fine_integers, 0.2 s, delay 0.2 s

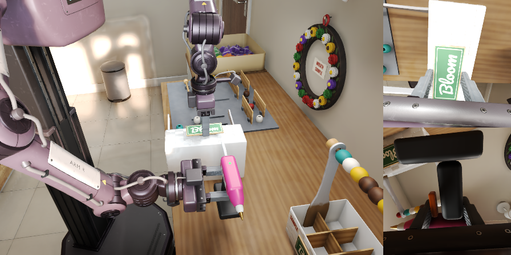R 546 -216 183, 95 31 -5, -29 93 24, 50. L 438 -6 182, 0 0 -100, 28 -96 0, 49. Base. Camera 569 -671 656, -20 79 -57, 98 22 -5
54551,-21567,18287,-581,16351,4298,5019,43771,-619,18237,31058,4490,-42,4885,0,0,0

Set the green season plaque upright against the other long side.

53474,-26484,12483,-2265,16057,2795,4768,43868,-1294,17846,31027,4473,-16,4024,0,2,-1
